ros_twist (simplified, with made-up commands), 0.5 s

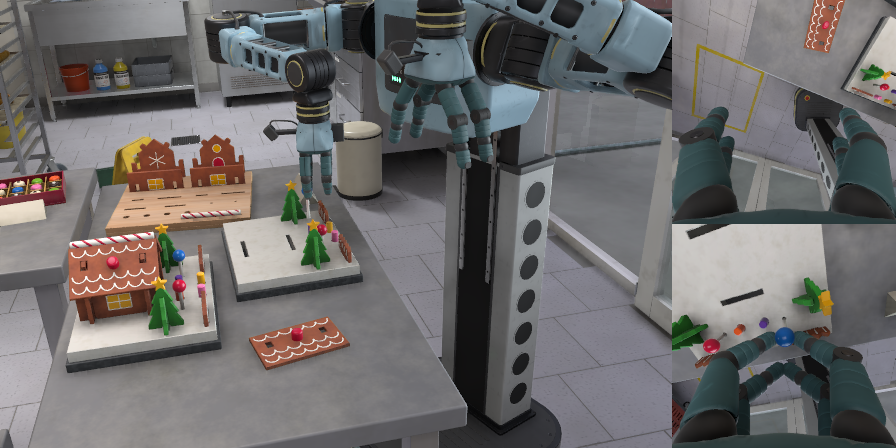R 312 -51 111, -1 -1 -100, -56 -83 1, 13, tips 18 -14 131, 19 16 131, -19 5 127, -19 -6 127. L 358 328 300, 0 0 -100, 0 -100 0, 112, tips 19 66 131, 19 -66 131, -19 -66 131, -19 66 131. Base. Camera 916 945 563, -49 -77 -41, -83 56 -4

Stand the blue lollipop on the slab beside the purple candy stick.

right_twist: {linear: {x: -0.001, y: 0.000, z: -0.009}, angular: {x: 0.00, y: 0.00, z: 0.00}}
right_gripper: {position: 0.000}
right_thumb: {thumb_x: 0.000, thumb_y: -0.015, thumb_z: 0.007}
right_index: {index_x: 0.000, index_y: 0.021, index_z: 0.012}
right_middle: {middle_x: 0.000, middle_y: 0.021, middle_z: 0.011}
right_ring: {ring_x: 0.000, ring_y: -0.021, ring_z: 0.011}
left_twist: {linear: {x: 0.000, y: 0.000, z: 0.000}, angular: {x: 0.00, y: 0.00, z: 0.00}}
left_gripper: {position: 0.112}
left_thumb: {thumb_x: 0.000, thumb_y: 0.000, thumb_z: 0.000}
left_index: {index_x: 0.000, index_y: 0.000, index_z: 0.000}
left_middle: {middle_x: 0.000, middle_y: 0.000, middle_z: 0.000}
left_ring: {ring_x: 0.000, ring_y: 0.000, ring_z: 0.000}
cmd_vel: {linear: {x: 0.000, y: 0.000}, angular: {z: 0.000}}
